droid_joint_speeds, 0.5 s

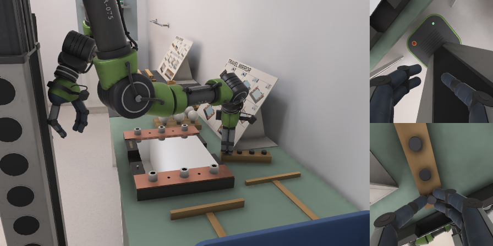R joints -21 6 83 29 -62 130, 499 -11 42, -1 -2 -100, -44 -90 2, 9, tips 0 -15 144, 12 11 146, -12 11 146. L joints -99 -32 134 24 -72 139, 8 2 151, 4 0 -100, -75 -66 -3, 33, tips 0 25 145, 12 -24 147, -12 -24 146. Torso joints 717. Base. Camera 90 -871 505, 27 89 -37, 96 -28 3

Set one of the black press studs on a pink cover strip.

[0.02, -0.06, 0.30, -0.04, -0.22, 0.11, 1.00, 0.000, 0.010, -0.004, 0.000, -0.008, -0.002, 0.000, -0.008, -0.004, 0.00, 0.00, 0.00, 0.00, 0.00, 0.00, 0.74, 0.000, 0.000, 0.000, 0.000, 0.000, 0.000, 0.000, 0.000, 0.000, 0.000, 0.000, 0.000, 0.000]
